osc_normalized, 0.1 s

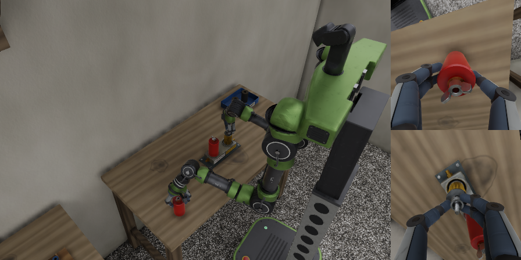R 503 -155 967, 0 0 -100, -81 58 0, 14, tips 0 -16 144, 12 16 146, -12 15 146. L 467 358 907, 0 0 -100, 50 87 0, 49, tips 0 35 145, 12 -32 146, -12 -31 146. Base. Camera -148 1029 2304, 42 -57 -70, -81 -58 -2

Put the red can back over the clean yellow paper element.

[0.000, 0.000, 0.000, 0.000, 0.000, 0.000, 1.00, 0.000, 0.000, 0.000, 0.000, 0.000, 0.000, 0.000, 0.000, 0.000, 0.000, 0.000, 0.000, 0.000, 0.000, 0.000, 0.46, 0.000, 0.000, 0.000, 0.000, 0.000, 0.000, 0.000, 0.000, 0.000, 0.000, 0.000, 0.000]
